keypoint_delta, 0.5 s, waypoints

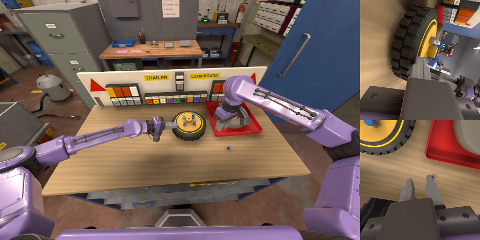R 193 435 350, 0 100 1, 88 -1 47, 26. L -31 502 413, 85 36 39, 33 -93 15, 0. Base. Head -1 48. Camera 568, 0 74 67, 100 0 0

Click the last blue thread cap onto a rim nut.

R560590462496500496504500501 L500504501502500501498508499 B500500500
